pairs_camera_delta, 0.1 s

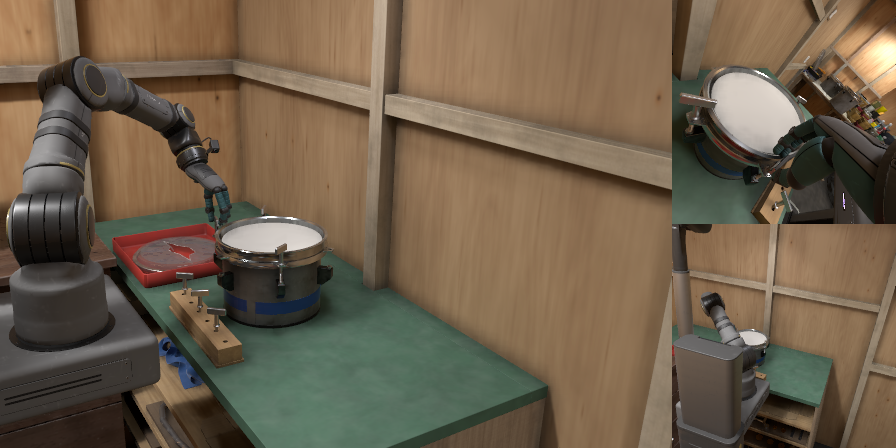R -241 -13 1399, 8 94 33, 62 22 -75, 16, tips 4 25 104, 20 52 105, 7 56 106. Base. Camera 618, 2 -95 -32

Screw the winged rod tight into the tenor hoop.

position x=-1 y=+1 z=-1 rotation rx=-0.1 ry=+0.9 rz=+0.3 grip=-15 thumb thumb_x=+8 thumb_y=+2 thumb_z=+0 index index_x=+0 index_y=+0 index_z=+0 middle middle_x=-2 middle_y=-3 middle_z=-1 | base forward=+0 left=+0 turn_left=+0.0
